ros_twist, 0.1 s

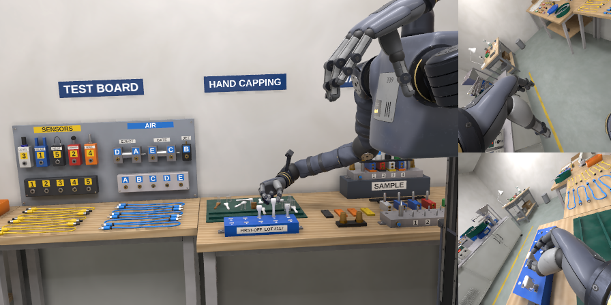R 347 -412 94, -3 94 -35, 100 3 1, 6, tips 15 31 124, 16 61 125, 7 44 67, -10 42 59, -21 41 54. L 291 365 485, 0 0 -100, -100 0 0, 96, tips 15 12 123, 21 -106 124, 4 -106 125, -13 -107 122, -28 -104 102. Base. Camera 519 995 505, -2 -99 -17, -100 2 -4

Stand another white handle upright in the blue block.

right_twist: {linear: {x: -0.001, y: 0.001, z: -0.021}, angular: {x: 0.00, y: 0.00, z: 0.00}}
right_gripper: {position: 0.000}
right_thumb: {thumb_x: 0.000, thumb_y: 0.000, thumb_z: 0.000}
right_index: {index_x: 0.000, index_y: 0.000, index_z: 0.000}
right_middle: {middle_x: 0.000, middle_y: 0.000, middle_z: 0.000}
right_ring: {ring_x: 0.000, ring_y: 0.000, ring_z: 0.000}
right_little: {little_x: 0.000, little_y: 0.000, little_z: 0.000}
left_twist: {linear: {x: 0.000, y: 0.000, z: 0.000}, angular: {x: 0.00, y: 0.00, z: 0.00}}
left_gripper: {position: 0.096}
left_thumb: {thumb_x: 0.000, thumb_y: 0.000, thumb_z: 0.000}
left_index: {index_x: 0.000, index_y: 0.000, index_z: 0.000}
left_middle: {middle_x: 0.000, middle_y: 0.000, middle_z: 0.000}
left_ring: {ring_x: 0.000, ring_y: 0.000, ring_z: 0.000}
left_little: {little_x: 0.000, little_y: 0.000, little_z: 0.000}
cmd_vel: {linear: {x: 0.000, y: 0.000}, angular: {z: 0.00}}
